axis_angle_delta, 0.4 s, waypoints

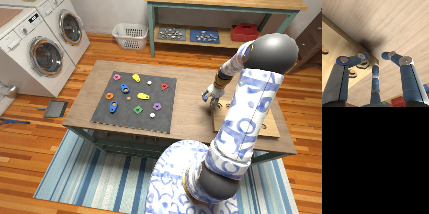R 507 -84 79, 1 0 -100, 96 27 1, 35, tips 0 -25 147, 22 13 147, -22 13 147. Base. Camera 8 159 777, 52 6 -85, 12 -99 0

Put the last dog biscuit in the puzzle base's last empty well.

position: -0.1 15.1 -0.3; rotation: 0.51 0.57 0.64 0.9; gripper: 3.4; thumb: 0.0 0.0 0.0; index: 0.0 0.0 0.0; middle: 0.0 0.0 0.0
